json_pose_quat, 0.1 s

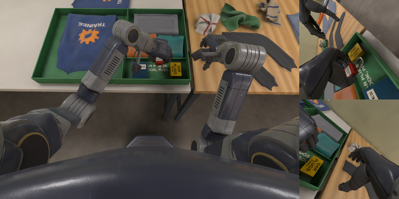R 462 -219 148, 18 -1 -98, 98 -1 18, 83, tips 15 -2 124, 21 96 126, 4 96 125, -12 97 121, -28 97 106. L 488 -45 82, 29 -1 -96, 1 100 0, 33, tips 15 -22 124, 21 -70 125, 4 -70 125, -12 -68 122, -28 -67 109. Base. Head 0 69. Camera 89 0 632, 36 0 -93, 0 -100 0
{"right": {"position": [0.462, -0.219, 0.148], "rotation": [0.064, 0.709, 0.700, 0.061], "gripper": 0.083, "thumb": [0.015, -0.002, 0.124], "index": [0.021, 0.096, 0.126], "middle": [0.004, 0.096, 0.125], "ring": [-0.012, 0.097, 0.121], "little": [-0.028, 0.097, 0.106]}, "left": {"position": [0.488, -0.045, 0.082], "rotation": [0.149, 0.006, 0.989, -0.002], "gripper": 0.033, "thumb": [0.015, -0.022, 0.124], "index": [0.021, -0.070, 0.125], "middle": [0.004, -0.070, 0.125], "ring": [-0.012, -0.068, 0.122], "little": [-0.028, -0.067, 0.109]}, "base": [0.000, 0.000, 0.000], "head": [-0.001, 1.200]}

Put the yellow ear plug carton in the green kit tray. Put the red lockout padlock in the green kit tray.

{"right": {"index": [0.021, 0.095, 0.126], "middle": [0.004, 0.096, 0.126]}, "left": {"position": [0.488, -0.045, 0.077], "gripper": 0.018, "thumb": [0.016, -0.040, 0.120], "index": [0.020, -0.059, 0.122], "middle": [0.004, -0.065, 0.124], "ring": [-0.012, -0.066, 0.122], "little": [-0.027, -0.067, 0.109]}}
